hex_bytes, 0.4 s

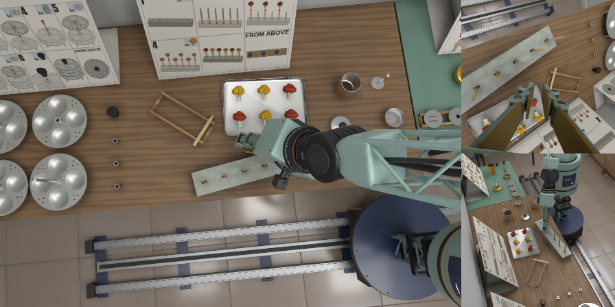R 40 828 136, -41 89 19, -81 -45 38, 19. Base. Camera 1807, 0 99 13, 100 0 0

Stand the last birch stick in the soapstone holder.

79E9F8A189D5A85999E40800800800
